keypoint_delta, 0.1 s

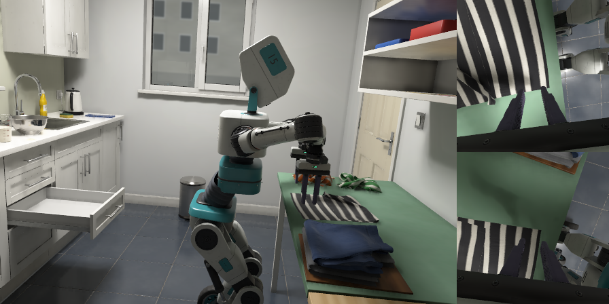R 366 480 1429, 0 100 0, -100 0 -5, 35. L 395 483 1731, 0 100 0, -99 0 10, 36. Base. Camera 1353, 1 20 98, 100 -7 0

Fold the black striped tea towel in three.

R498521498501500501501500501 L484519499498500499498500499 B500500500
